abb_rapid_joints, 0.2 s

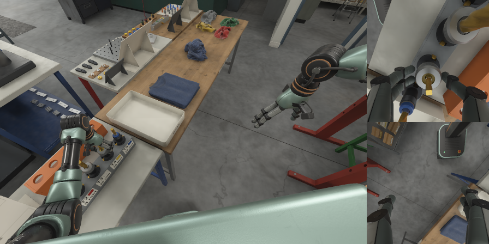R joints -17 116 122 -77 61 123, 394 -396 420, 0 0 -100, 0 100 0, 126, tips 0 -75 146, 12 74 147, -12 74 147. L joints 17 14 80 14 -98 -100, 509 338 164, 0 0 -100, 14 99 0, 51, tips 0 35 146, 12 -34 147, -12 -33 146. Torso joints 924. Base. Camera 125 -12 875, 56 -9 -82, -16 -99 0
T_ROB_R: MoveAbsJ [-17.4,116.3,122.4,-77.0,61.3,123.2], vmax, fine, tool0;
T_ROB_R: g_MoveTo 126.1;
T_ROB_R: Set_thumb [0.0,-74.9,145.6];
T_ROB_R: Set_index [11.5,73.7,146.7];
T_ROB_R: Set_middle [-11.5,73.7,146.7];
T_ROB_L: MoveAbsJ [17.2,14.5,80.1,14.0,-97.5,-100.5], vmax, fine, tool0;
T_ROB_L: g_MoveTo 51.1;
T_ROB_L: Set_thumb [0.0,34.7,145.5];
T_ROB_L: Set_index [11.5,-33.5,146.6];
T_ROB_L: Set_middle [-11.5,-33.4,146.4];
Set_torso [924.1];
Set_base [0.0,0.0,0.0];

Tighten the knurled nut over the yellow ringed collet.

T_ROB_R: Set_index [11.5,73.6,146.8];
T_ROB_R: Set_middle [-11.5,73.6,146.8];
T_ROB_L: MoveAbsJ [17.1,14.5,80.4,14.0,-97.7,-71.4], vmax, fine, tool0;
T_ROB_L: g_MoveTo 51.3;
T_ROB_L: Set_thumb [0.0,34.8,145.5];
T_ROB_L: Set_middle [-11.5,-33.2,146.5];
Set_base [-0.1,0.0,0.0];
